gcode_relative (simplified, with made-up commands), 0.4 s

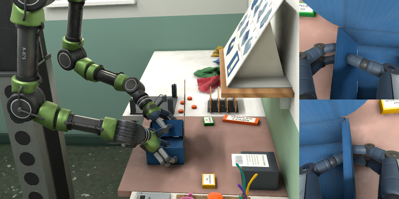R 456 -118 18, 69 7 -72, 7 -100 -4, 6, tips 0 -11 129, 12 12 130, -12 13 131. L 436 70 50, 73 2 -69, 4 -100 2, 17, tips 0 5 121, 12 -29 137, -12 -29 133. Base. Camera 599 -1331 776, -17 91 -39, 99 15 -7

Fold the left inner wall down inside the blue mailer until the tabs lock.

T1 G91 G1 X0.0 Y0.0 Z0.0 A0.0 B0.0 C0.0 S0.0
T2 G91 G1 X5.1 Y1.3 Z-3.5 A0.0 B0.0 C0.0 S6.5
T2 M100 (thumb) 0.0 3.4 1.2
T2 M100 (index) 0.0 -5.5 1.1
T2 M100 (middle) 0.0 -4.9 0.9
